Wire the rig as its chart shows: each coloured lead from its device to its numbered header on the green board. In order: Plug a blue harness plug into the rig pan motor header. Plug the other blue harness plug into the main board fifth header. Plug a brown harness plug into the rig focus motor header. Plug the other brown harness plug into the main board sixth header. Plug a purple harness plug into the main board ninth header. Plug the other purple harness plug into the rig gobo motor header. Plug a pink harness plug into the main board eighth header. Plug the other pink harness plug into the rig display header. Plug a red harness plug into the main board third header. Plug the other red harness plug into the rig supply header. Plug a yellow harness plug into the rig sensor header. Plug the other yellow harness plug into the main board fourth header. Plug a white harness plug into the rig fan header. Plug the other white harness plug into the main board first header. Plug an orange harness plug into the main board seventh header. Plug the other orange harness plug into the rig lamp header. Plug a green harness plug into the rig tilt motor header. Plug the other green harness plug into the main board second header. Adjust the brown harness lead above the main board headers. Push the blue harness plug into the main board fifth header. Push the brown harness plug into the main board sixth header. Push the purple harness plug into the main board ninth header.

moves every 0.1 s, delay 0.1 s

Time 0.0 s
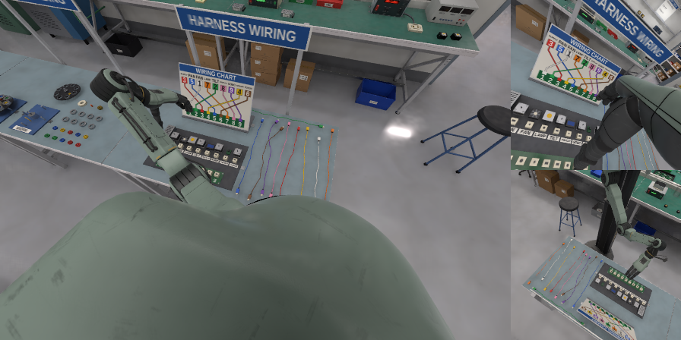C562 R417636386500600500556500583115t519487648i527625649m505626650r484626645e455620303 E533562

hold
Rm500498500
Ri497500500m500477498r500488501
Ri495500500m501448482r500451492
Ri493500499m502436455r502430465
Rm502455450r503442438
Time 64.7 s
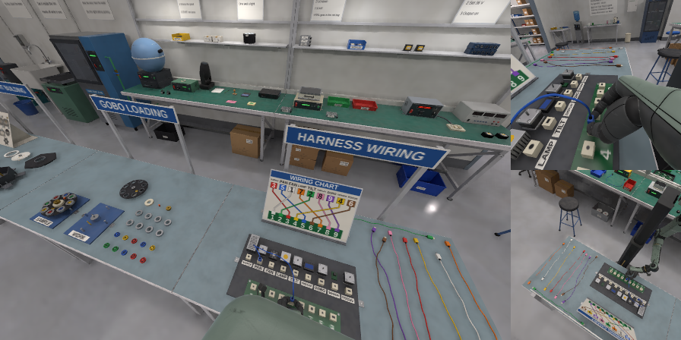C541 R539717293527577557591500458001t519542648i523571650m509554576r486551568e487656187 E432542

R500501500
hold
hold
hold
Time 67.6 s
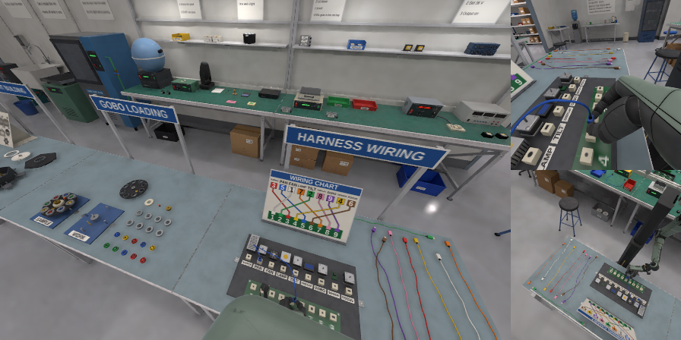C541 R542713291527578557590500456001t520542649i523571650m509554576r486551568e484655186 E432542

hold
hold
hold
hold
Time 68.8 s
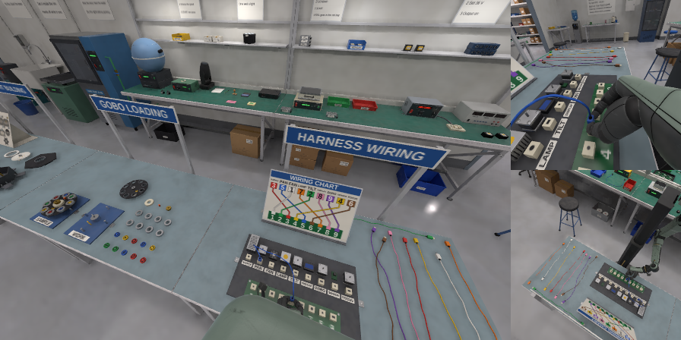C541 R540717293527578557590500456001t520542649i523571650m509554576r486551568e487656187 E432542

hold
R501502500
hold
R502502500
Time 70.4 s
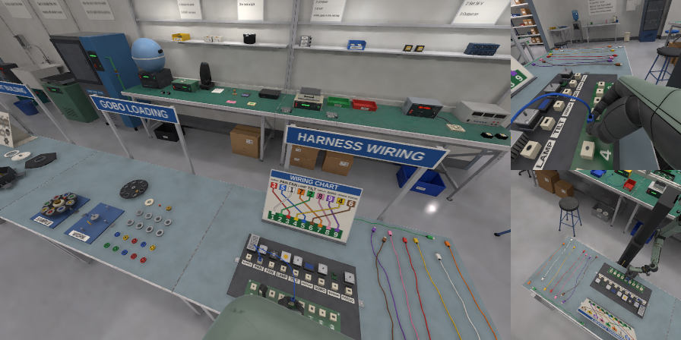C541 R541718293527577557590500457001t521542649i523571650m509554576r486551568e486656188 E432542

R500499500t503520493i502481493
R499496500
R498494500
R498497500
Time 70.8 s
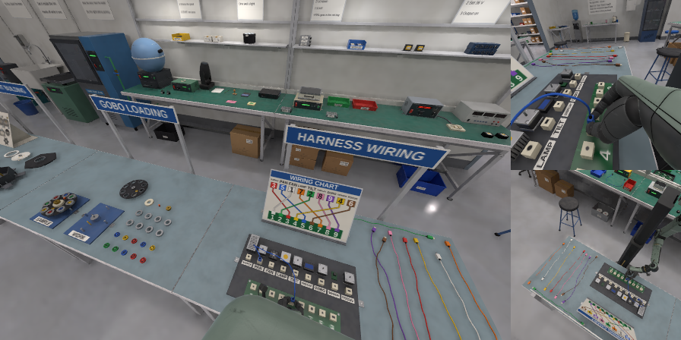C541 R540717293527578557590500457001t521542649i522571650m509554576r486551568e486656187 E432542

hold
R500501501
hold
Rt502519494i503482493
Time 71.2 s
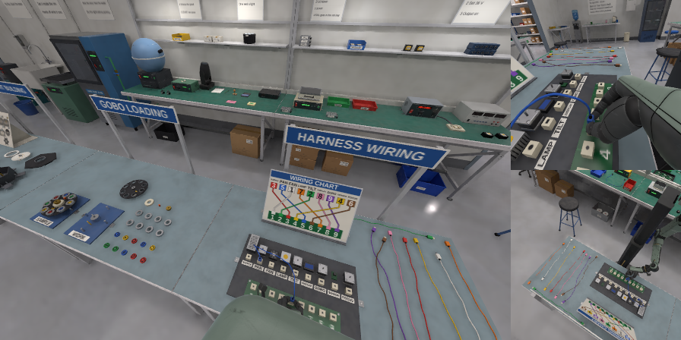C541 R540717293527578557590500457001t521542649i522571650m509554576r486551568e487656187 E432542

hold
R500500499500499500500
R500501499499495497500
R500502499498492495500
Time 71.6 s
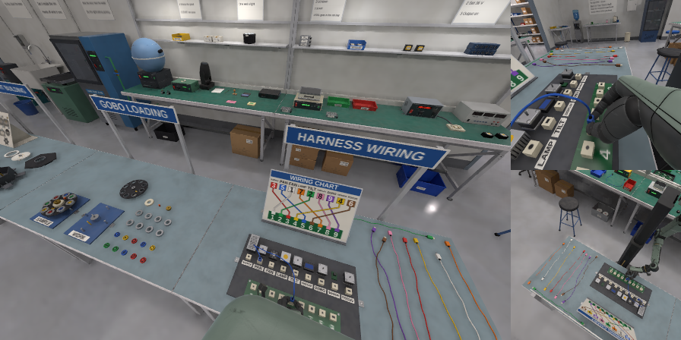C541 R540717293527578557591500458002t520542649i522571650m509554576r486551568e486656187 E432542

R500503499499494497500
R501502500500498499500
R501502500
R501502500
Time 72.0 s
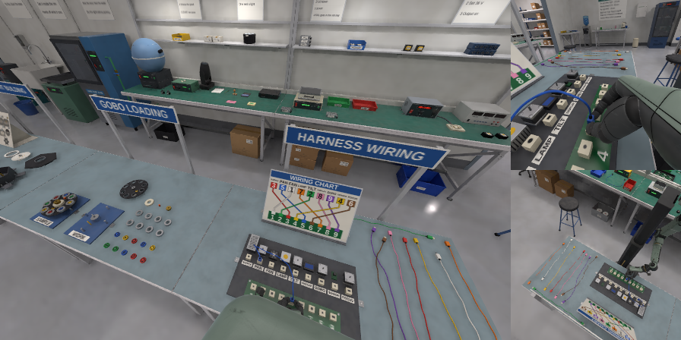C541 R540718293526577558593495465001t520542649i522571650m509554576r486551568e485655185 E432542

R501503500
R501503500
R500504500
R500505500
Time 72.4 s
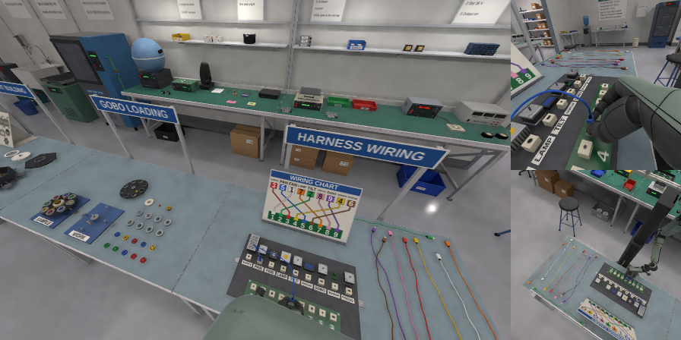C541 R540718293526577558593495465001t521542649i522570650m509554576r486551568e485655185 E432542

hold
hold
R501506501t501528490i504475490
R501508501t502530489i505473489
R501509500t502530488
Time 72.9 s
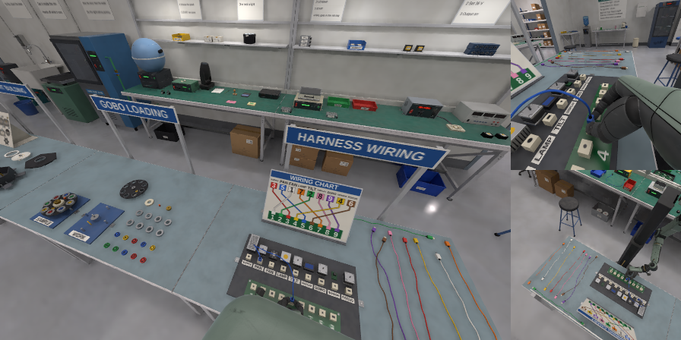C541 R540719293526577558593495465001t521542649i521570649m509554576r486551568e486655186 E432542

R502511501
R502514501
R501513501
R501512500
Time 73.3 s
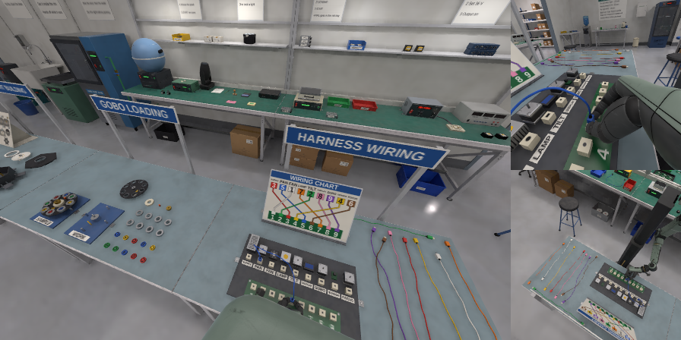C541 R540721293526577558593495465001t521542649i521570650m509554576r486551568e485655186 E432542

hold
R501509501
R501506501
R501503500
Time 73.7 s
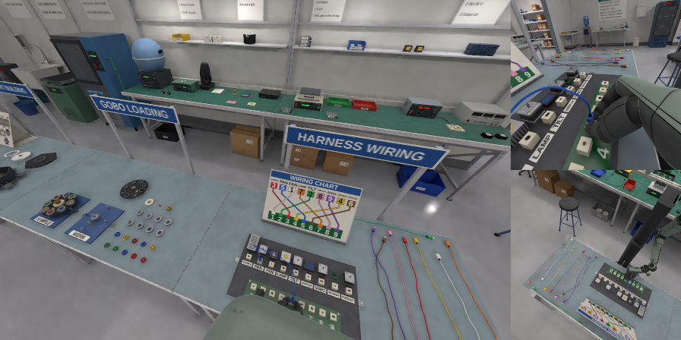C541 R540721293526577559593495465001t523542649i521571650m509554576r486551568e486655186 E432542

R501501500
R501501500
R501501500
hold
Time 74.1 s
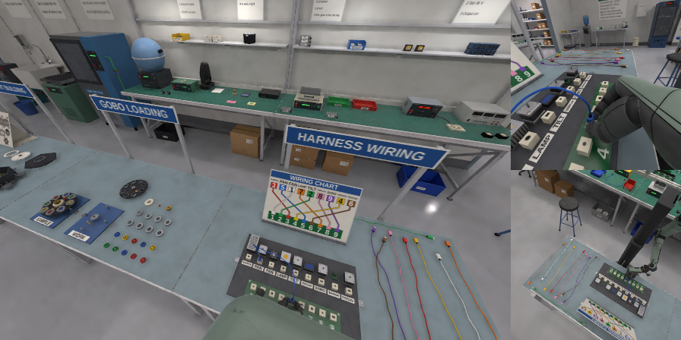C541 R540721293526577558593495465001t522542649i521571650m509554576r486551568e485655186 E432542

hold
Rt502532487i506471487
hold
R501503500
R501505501
R501509501
R501513501
R501514501
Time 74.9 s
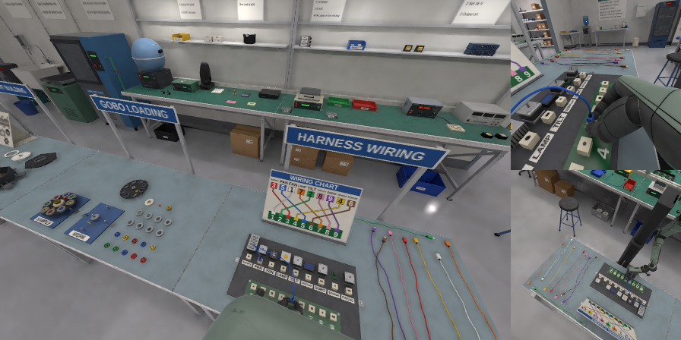C541 R540721293526577558593495465000t522542649i521570650m509554576r486551568e486655187 E432542

hold
R501510501
R501507501
R501504501
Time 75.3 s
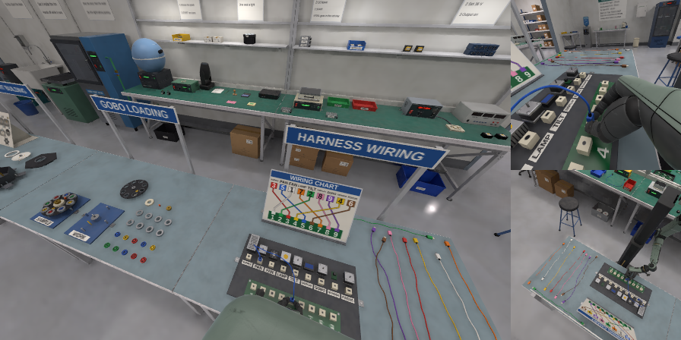C541 R540722293526576559593495465000t523542649i521570650m509554576r486551568e486655187 E432542

R501501500
R501501500
hold
hold
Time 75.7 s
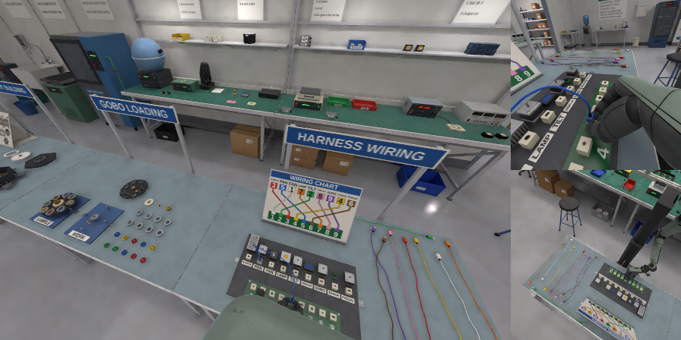C541 R540721293526577558593495465001t523542649i521570650m509554576r486551568e485655186 E432542

R501501500t500517495i503485495
Rt500499500i500499500
R500500500i500501500
hold
Rt500500499i500500499
Ri500501500
Rt500497500i499504500
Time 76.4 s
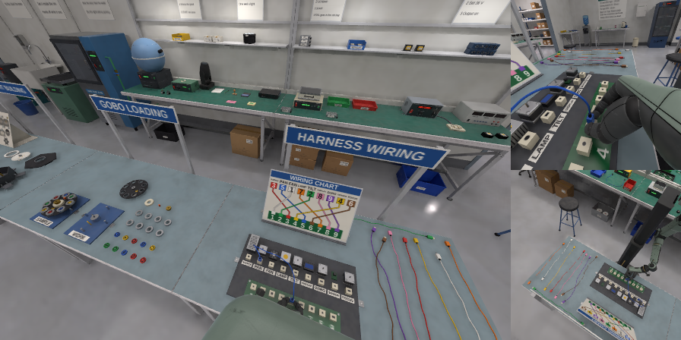C541 R540721293526577558593495464005t523539649i521573650m509554576r486551568e485655186 E432542

Rt500496500
Rt500497500i500502500
Rt499498500m500500502r500498505
Rt498500500m500499509r500497508
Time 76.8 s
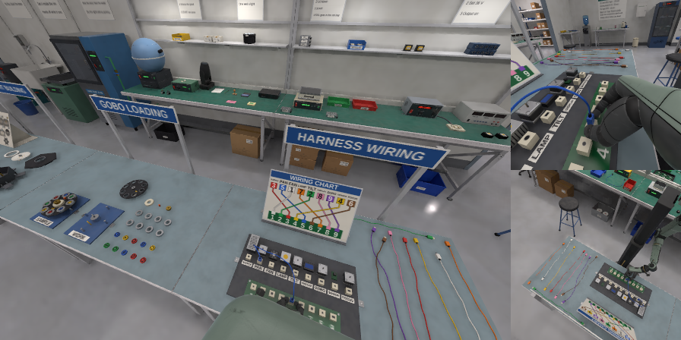C541 R540721293526577558593495464010t523536649i521576650m509554576r486551568e485655186 E432542

R501499501m500499506r500497508
R501497501t498500500r500499506
R500496501m499499504r500500504
R500497500t499500500
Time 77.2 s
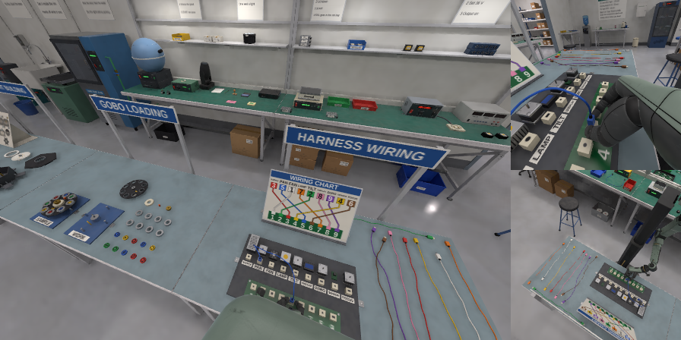C541 R540720293526577558593495464010t520536649i521576650m509552583r487548577e485655186 E432542

R500498500m500499504r500500502
Rm500500503
Rm500501502
Rm500501502
Rt500502500i500499500m500501501
Rt500505500i500496500
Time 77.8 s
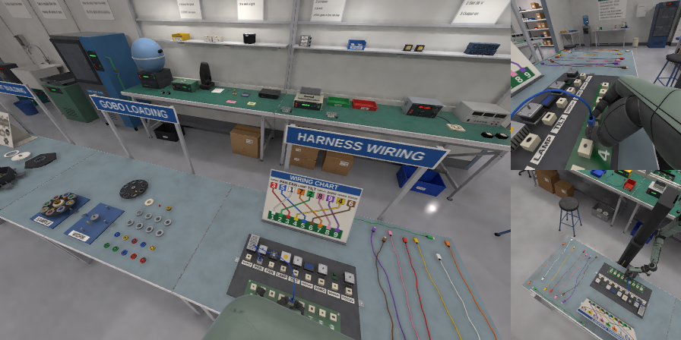C541 R540720293526577558593495464009t520536649i521576650m508552589r487548580e485655186 E432542

Ri500496500
Rt499505500i500495500
Rt499500500i500495500
Rt500503499i500498499
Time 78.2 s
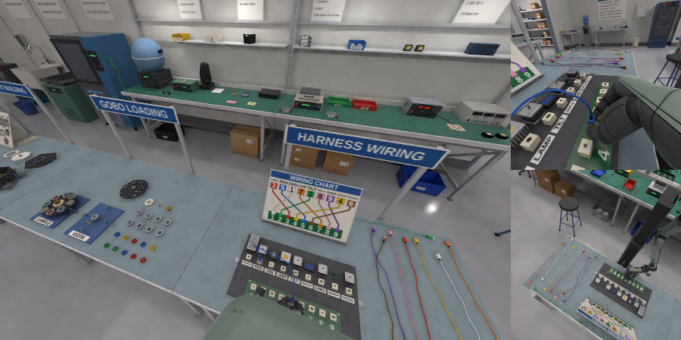C541 R540720293526577558593495464004t520539649i521572650m508552589r487548580e485655186 E432542

Rt501509497i501493497m500500498r500501498
Rt501515496i502488496m500500496r500500496
Rt501516495i502486495
Rm500500496r500500496
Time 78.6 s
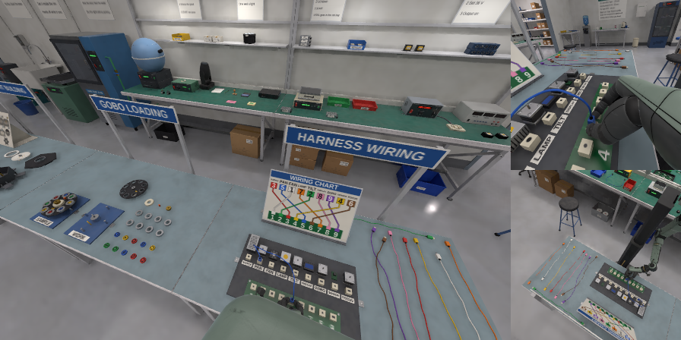C541 R540720293526577558593495464002t520541649i521571650m508552587r487549578e485655186 E432542

Rm500500496r500500497
Rm500500496r500500497
Rm500500496r500501497
hold
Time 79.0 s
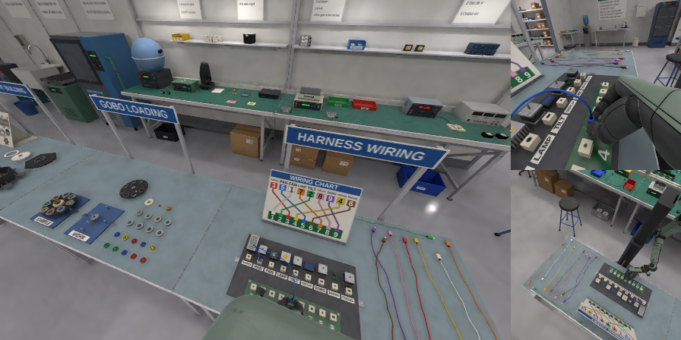C541 R540720293526577558593495464002t520541648i521571650m508553582r487548573e485655186 E432542

Rm500500496r500501497
hold
Rm500501497r500501497
hold
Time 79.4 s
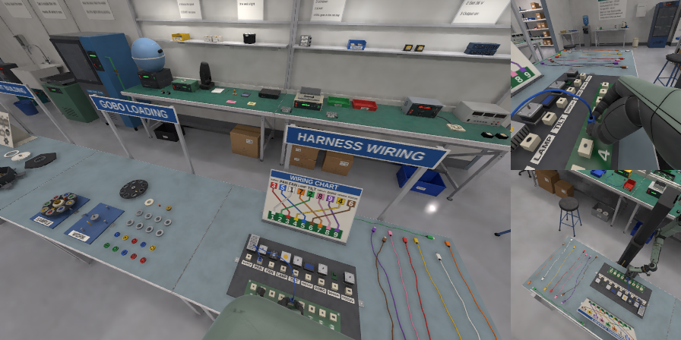C541 R540720293526577558593495464002t520541648i521571650m508553578r487550570e485655186 E432542

hold
R501500500499499499500t503523492i504478492r500501500
R501501501499498498500t504532487i506470487
R501503501t504533486i506470486r500501500
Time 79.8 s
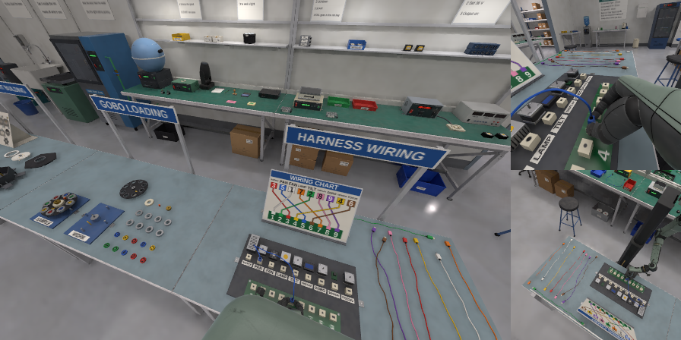C541 R540720293526578557594494465002t520541649i522570650m508554576r486551568e485655186 E432542

R501505501i506469486
R501510501t504533486r500500499
R501515501
R501515501
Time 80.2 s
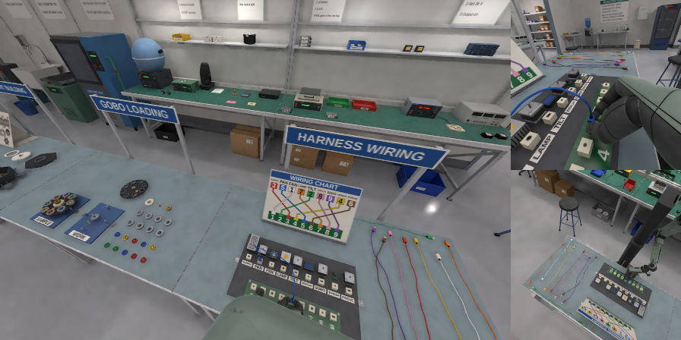C541 R541721294527577558594493466001t521542648i522570650m508554576r486551568e486655187 E432542

hold
R502507501
R502503501
R501500501
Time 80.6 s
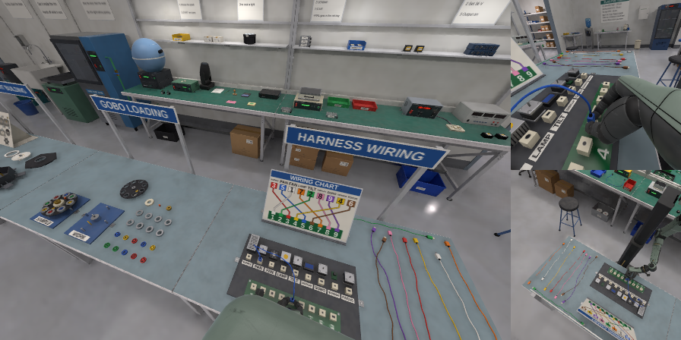C541 R541721293526577558594493466001t523542648i522570650m508554576r487551567e486655187 E432542

R501498501
R501498501
hold
hold
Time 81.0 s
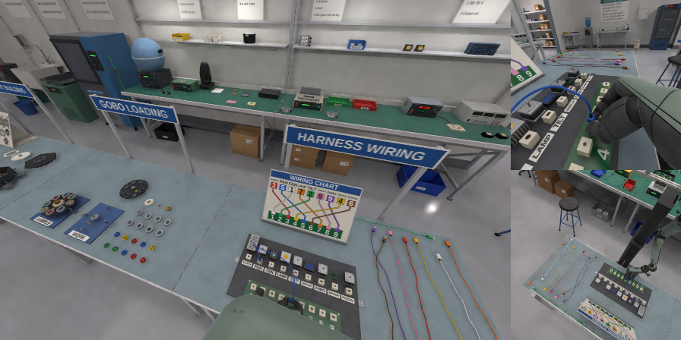C541 R540721293526578557594493466001t522542648i521570650m508554576r487551567e485655186 E432542

Rt501517494i503483494
Rt500499500i500499500
Ri500501500
hold
Rt501500500i500501500
hold
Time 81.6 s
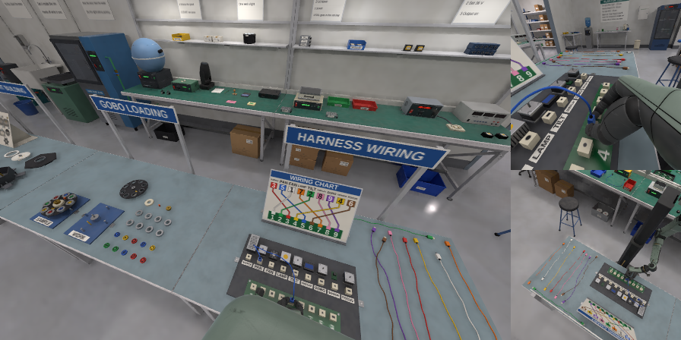C541 R540721293526577558594493466005t521539649i521572650m508554576r487551567e485655186 E432542

Rt501497499i500504499
hold
Ri499502500
Rt499499500m500499505r500498505
Rt498500501i499500501r500499506
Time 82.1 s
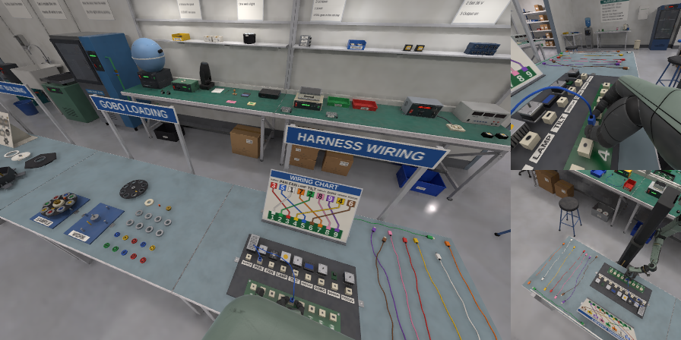C541 R540721293526577558594493466010t522536648i521576650m508554576r487551567e485655186 E432542

Rm500498506r500500508
Rm500500507r500499507
Rt499500500
Rm499501505r500499503
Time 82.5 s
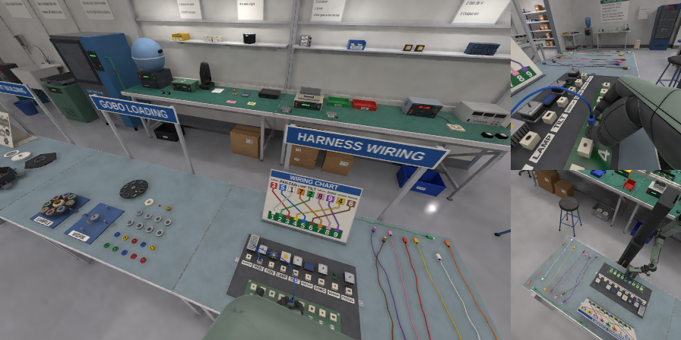C541 R540721293526577558594493466009t520536649i521576651m508552585r487549577e485655186 E432542

hold
Rm500500502
Rr500500501
Rm500500501
R501499500499501502500
R501497500496503505500
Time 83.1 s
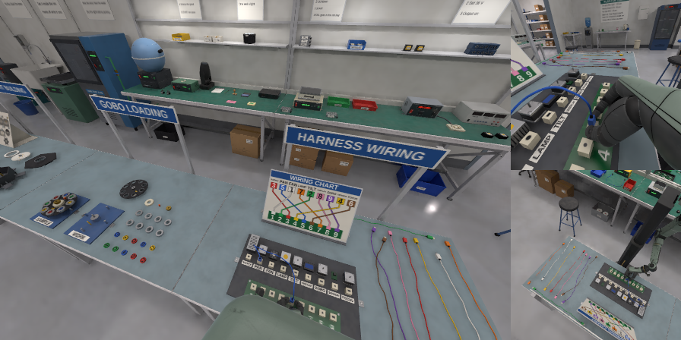C541 R540721293526577558594493466009t520536649i521576651m508552589r487549580e485655186 E432542

R501496501493504507500
R501496502492503508500
R500497501494502507500
hold
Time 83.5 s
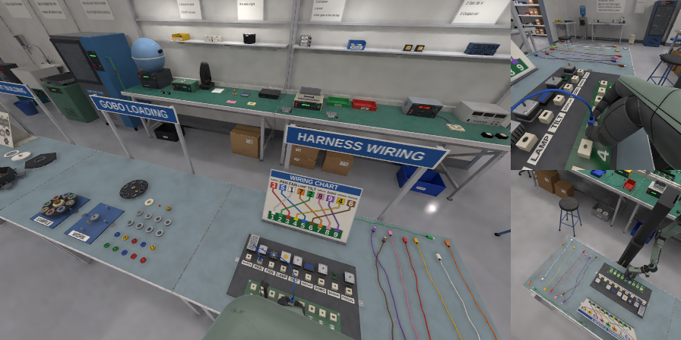C541 R541720293521584550592499462009t520536649i521576651m508552589r487549580e483657190 E432542

hold
hold
hold
Rt500504500i501494500
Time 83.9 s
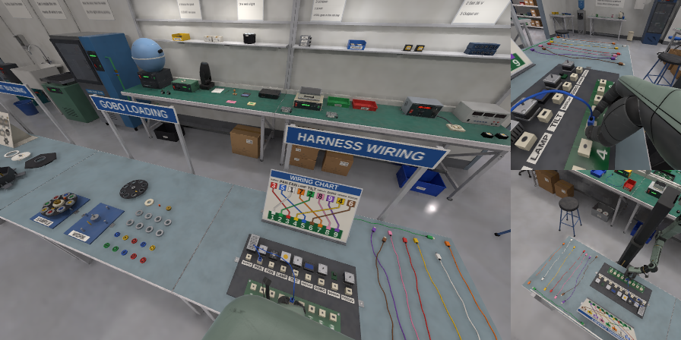C541 R540719293519586548592501461009t520536649i521576651m508552589r487549580e483658192 E432542

Rt500505500i501493500
Rt500505500i501493500
Rt500501500i500497499
Rt500506498i501492497m500500499r500500499
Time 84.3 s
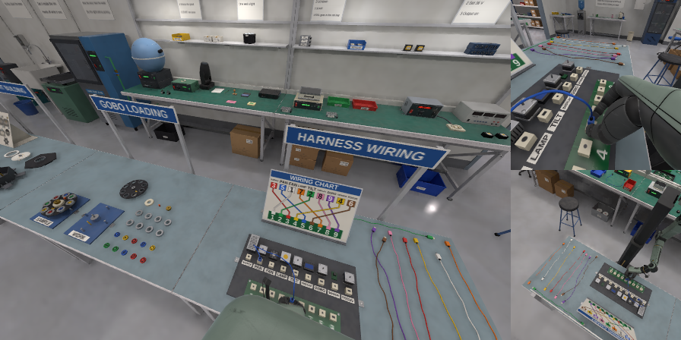C541 R540719293519586548592501461004t520539649i521571651m508552589r487549580e483658191 E432542

Rt501512496i502487495m500500496r500500496
Rt501516495i503483494
Rm500500496r500500496
Rm500500496r500500497
Rm500500496r500500497
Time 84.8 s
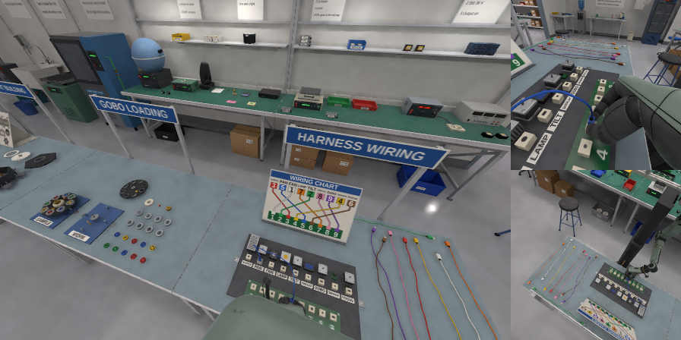C541 R540719293519586547592501461002t520540648i522570650m508552585r487549576e483658191 E432542

Rm500500496r500501497
hold
Rt502515495m500500496r500501497
hold
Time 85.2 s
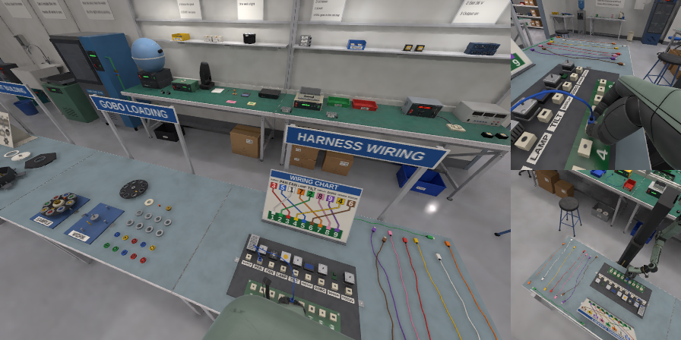C541 R540719293519586547592501461002t519540648i522570650m508553581r487550572e483658191 E432542

Rm500500497r500501497
Rm500501498
hold
hold
R499498498506498494500t502517495i503482494r500501499
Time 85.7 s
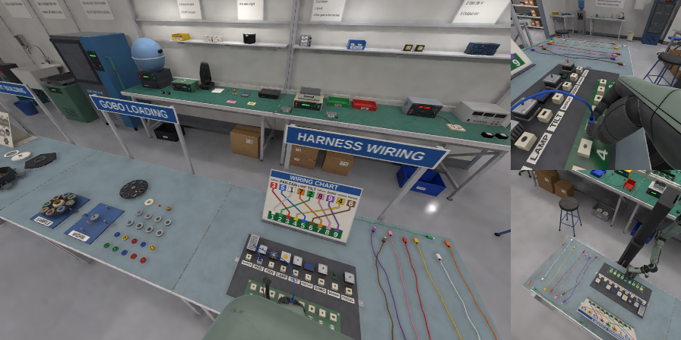C541 R540719293519586547592501461002t520540648i522570650m508554576r487551568e483658191 E432542

R497497496511496489500m500500499
R497495497509497492500
R499492499i503482493
R500490499501500499500
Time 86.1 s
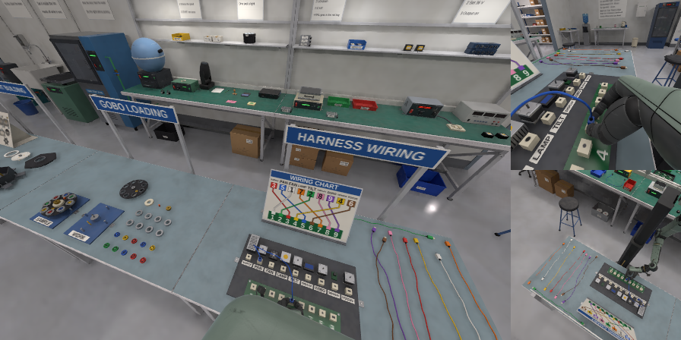C541 R540719293525578557593495464002t519540648i522570651m508554576r487552567e485655186 E432542

R500491499
R502488498t505518494
R505487495t504516495i502486495
R507487495t503510497i501491497
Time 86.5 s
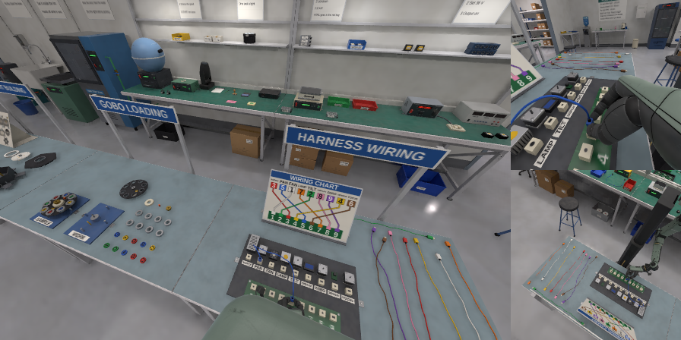C541 R540714292526578557593495464002t519540649i522569650m508554576r487552567e485654184 E432542

R507489495t503508498i501493498
R505495497i501493498
R502499499
Rt501509498
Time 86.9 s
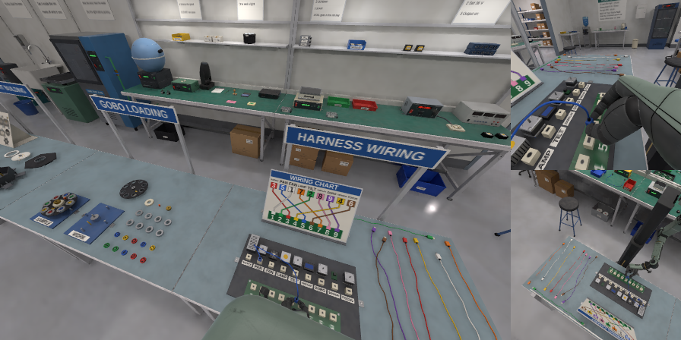C541 R543710290526578557593495464003t521539649i522569650m508554576r487552567e480653183 E432542

hold
R501499500
R504493500497498499500
R509489501493496497500
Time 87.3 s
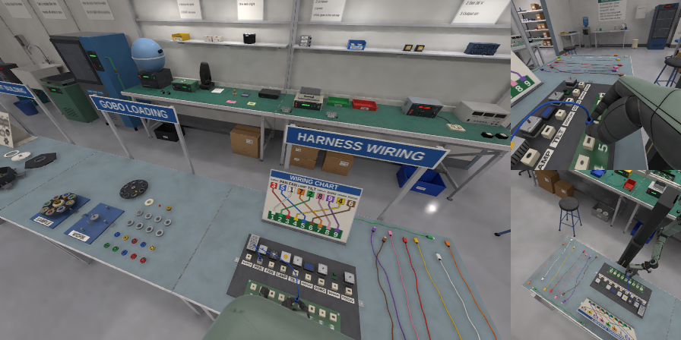C541 R543710290526578557593495464003t521539649i522569650m508554576r487552567e480653183 E432542

R517490502487494495500
R522493504483491493500t500510497i501491497
R525496505480488492500t500512496i501489496
R526497504479487492500t501514495i502487495
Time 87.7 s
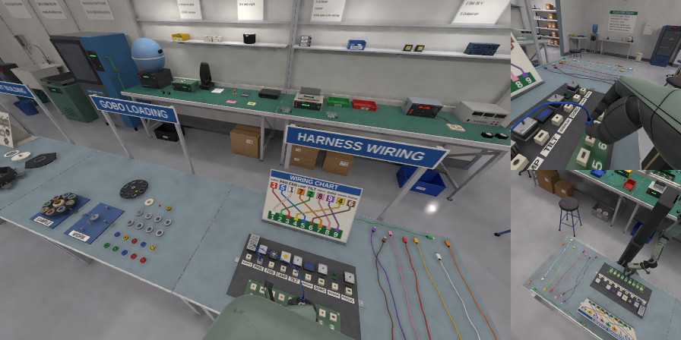C541 R550706291527585545596483476003t521539649i522569650m508554576r487552567e475655189 E432542

R526497503478487492500t501516495i502485495
R525498504478486492500t502518494i503484494
R525500504478485492500i503483494
R525500504477483491500t501510497i502489496
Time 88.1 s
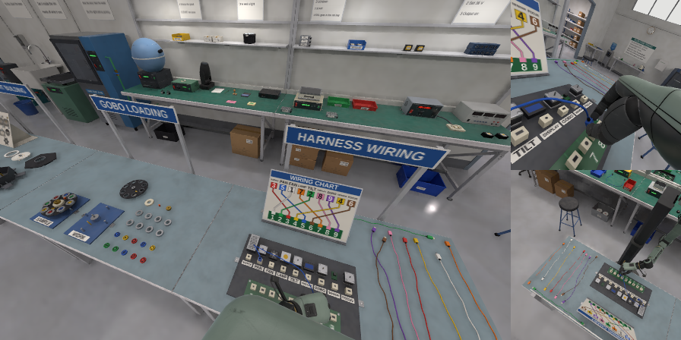C541 R562705291530593521595468504000t521547647i523562648m508554575r487552567e472659200 E432542

R524500504475483491500t499493502i499507502m500499507r500498506
R524500504475483491500t499497502i499504502m500499514r500496513
R525501504475482491500t499500502i499501502r500497511
R524503503474482492500i500498501
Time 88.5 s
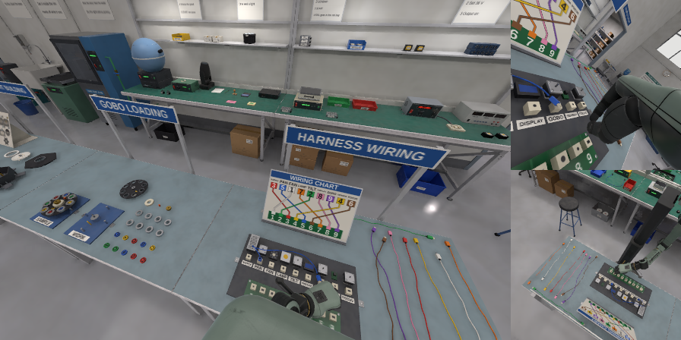C541 R573706292540592495585465541000t520544648i522565649m508552583r487549574e474662210 E432542

R524505503473482492500t500505500i501496500
R523507503474482492500t500502499
R514505502484488495500t501509497i502490497m500500498r500500498
Rt501515495i502483494m500500496r500500496
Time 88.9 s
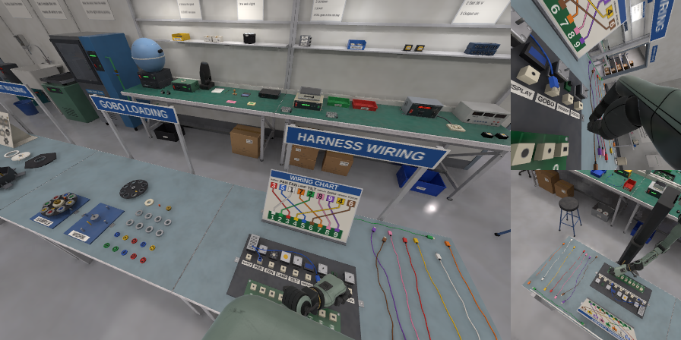C541 R585707292555579473565480573000t520547649i523564651m508553589r487548580e479665218 E432542

Rt501513496i502487495
R500500500500500500500t501505499i501495499m500500496r500500496
R500500500t500503499i500501500m500500496r500500497
Rt500503499m500500498r500501498
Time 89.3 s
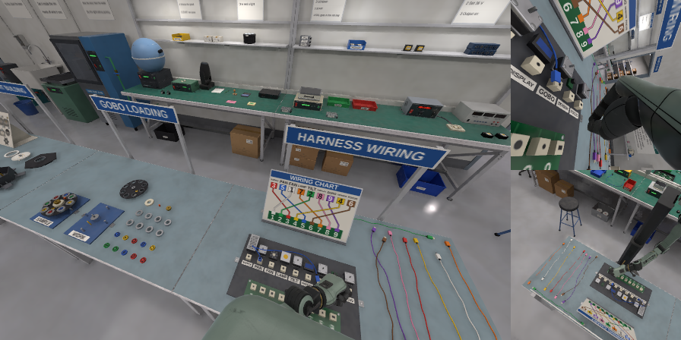C541 R586708292557577471562483576000t519546649i523560650m508553585r487548575e480665219 E432542

R500500500t500503499i500502500m500500501r500501501
Rm500500504r500500503
Rr500500504
hold
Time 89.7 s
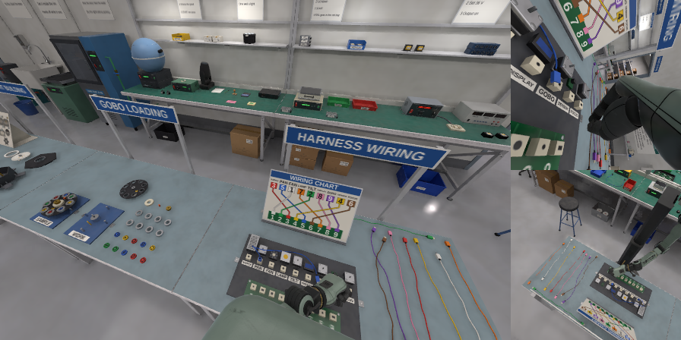C541 R586708292557577471562483576000t519546649i523561650m508553585r487549575e480665219 E432542

Rm500500501
hold
hold
Rm500500501
Rt500503499
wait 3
Ri500502500m500500499
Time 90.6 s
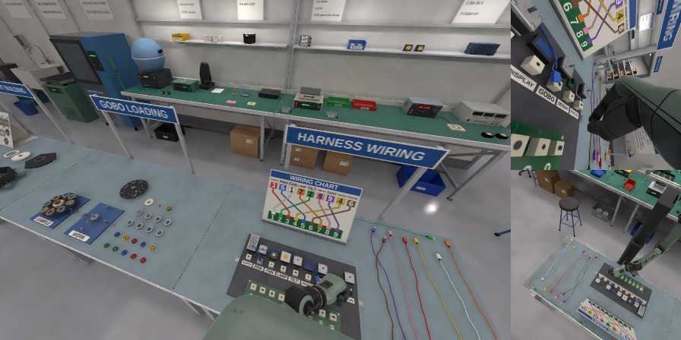C541 R586708292557577471562483576000t519545649i523561650m508553587r487549577e480665219 E432542

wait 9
Ri500503500
hold
hold
hold
Rt500502498
hold
Rt500503498i500502500r500500499
R500497501t500504499m500500499
R498488504501503501500t500499500i500507501m500499500
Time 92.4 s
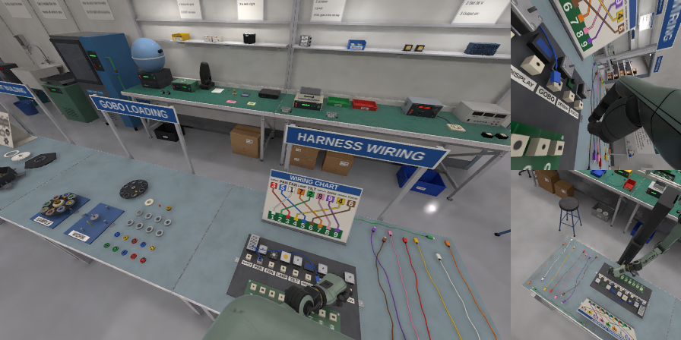C541 R586708292557577471562483576000t519545648i524560650m508553587r487549577e480665219 E432542

R496480510502507502500t500491501i499516502m500500502r500499502
R492478521504514502500t500487500i498518502m500500503r500499503
R489480531506521503500i497519501
R488487534506526503500t500495500i498507499
